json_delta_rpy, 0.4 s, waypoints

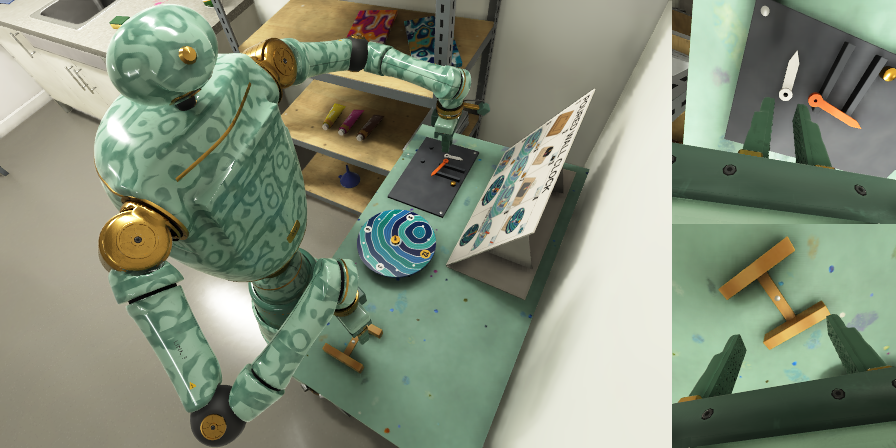R 354 -156 99, -2 -1 -100, -87 50 1, 80. L 416 444 56, 0 0 -100, -5 -100 0, 20. Base. Camera 571 -381 903, -35 46 -82, 91 38 -18

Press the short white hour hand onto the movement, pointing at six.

{"right": {"position": {"x": 0.0, "y": -0.1, "z": 0.1}}, "left": {"position": {"x": 0.4, "y": -1.6, "z": -0.8}, "rotation": {"roll": 0.1, "pitch": 0.0, "yaw": -0.1}}, "base": {"forward": 0.2, "left": 0.1, "turn_left": 0.0}}
